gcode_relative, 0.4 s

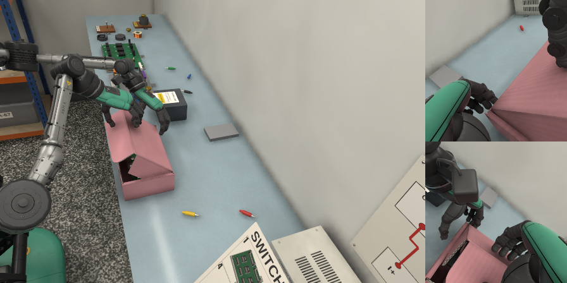R 541 31 169, 5 0 -100, 100 0 5, 47, tips 15 16 124, 21 77 125, 4 78 125, -13 78 122, -28 80 109. L 631 99 65, -18 -30 -94, -85 53 -1, 71, tips 15 -4 124, 20 -90 125, 4 -90 125, -13 -90 122, -27 -89 109. Base. Camera 475 -693 742, 34 66 -67, 92 -37 11

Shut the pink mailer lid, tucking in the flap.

T1 G91 G1 X9.1 Y0.3 Z-41.7 A-0.1 B-7.7 C-0.3 S37.4
T1 M100 (index) 1.0 0.1 0.0
T1 M100 (ring) 0.0 -1.1 0.0
T2 G91 G1 X-1.4 Y0.5 Z-0.3 A0.0 B0.0 C0.0 S71.0
